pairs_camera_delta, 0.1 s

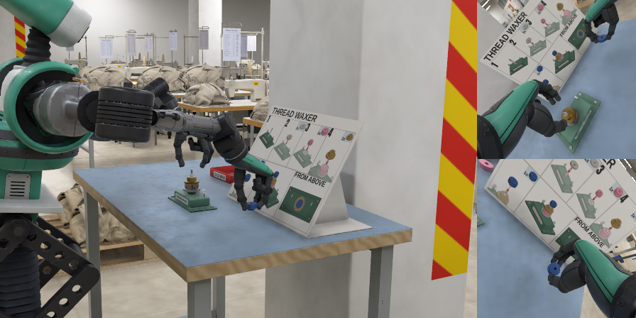R 31 107 1439, 0 98 18, 81 -11 57, 20, tips 15 29 124, 23 64 125, 6 63 125, -10 42 58, -22 41 53. L -127 9 1656, -1 98 18, -100 -2 2, 42, tips 15 -18 124, 24 -75 125, 6 -75 125, -10 -40 66, -21 -39 60. Base. Camera 438, 1 -98 -19

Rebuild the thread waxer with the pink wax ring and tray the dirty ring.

R: position x=+0 y=+0 z=+0 grip=-15 thumb thumb_x=+2 thumb_y=+10 thumb_z=-2 index index_x=-1 index_y=-8 index_z=-2 middle middle_x=+0 middle_y=-3 middle_z=-1 ring ring_x=+0 ring_y=+1 ring_z=-2 little little_x=+0 little_y=+1 little_z=-1 | L: grip=+1 thumb thumb_x=+0 thumb_y=+0 thumb_z=+0 index index_x=+0 index_y=+1 index_z=+0 middle middle_x=+0 middle_y=+0 middle_z=+0 ring ring_x=+0 ring_y=+0 ring_z=+0 little little_x=+0 little_y=+0 little_z=+0 | base forward=+0 left=+0 turn_left=+0.0
